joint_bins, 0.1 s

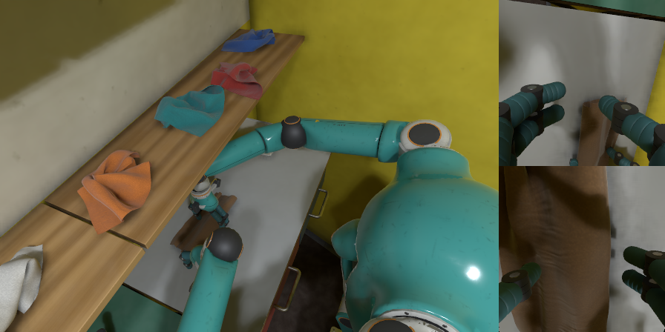R joints 94 26 -69 60 82 -87 -125, 574 -27 853, -2 1 -100, -100 5 2, 74, tips 0 -46 146, 12 45 147, -12 45 146. L joints 75 59 -56 125 -127 91 78, 495 154 919, 48 0 -88, 88 0 48, 30, tips 0 24 145, 12 -22 146, -12 -23 146. Torso joints 452. Base. Camera 173 393 1659, 34 -61 -71, -91 -42 -7

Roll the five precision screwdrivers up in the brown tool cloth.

127 127 128 127 127 129 128 151 128 128 128 128 128 128 128 128 128 128 128 128 128 128 128 128 61 128 128 128 128 128 128 128 128 128 128 128 128 128
